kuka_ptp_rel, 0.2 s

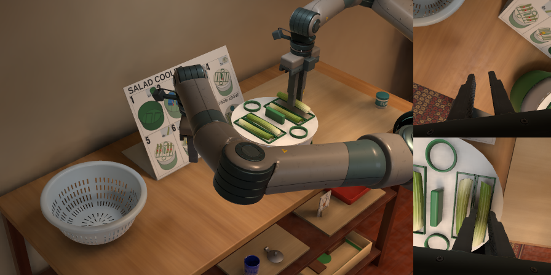R joints 106 22 -93 112 -77 87 -82, 526 -37 206, 1 0 -100, -15 -99 0, 22. L joints 119 64 -111 106 107 -80 70, 594 375 216, 10 -18 -98, 50 -84 21, 26. Torso joints 673. Base. Camera -174 1349 1172, 48 -65 -59, -79 -61 2

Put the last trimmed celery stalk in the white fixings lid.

R: PTP_REL {A1 -0.59, A2 -0.03, A3 -0.23, A4 -0.01, A5 -0.61, A6 -0.23, A7 -0.77}
R: GRIP(20.7)
